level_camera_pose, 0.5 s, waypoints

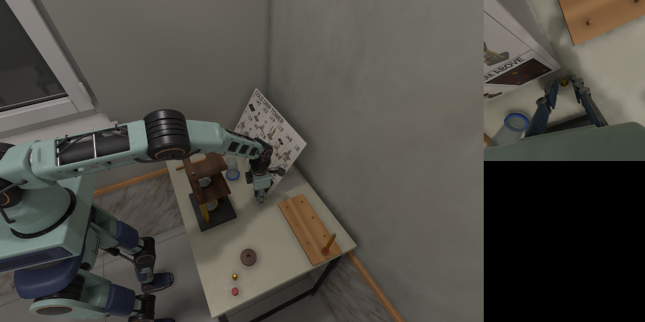R 37 849 556, 0 100 0, 23 0 -97, 33. Base. Camera 874, -3 74 67, 100 4 0
R509712389500600500523500403033 B500500500

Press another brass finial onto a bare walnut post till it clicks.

R509712389500600500523500403000
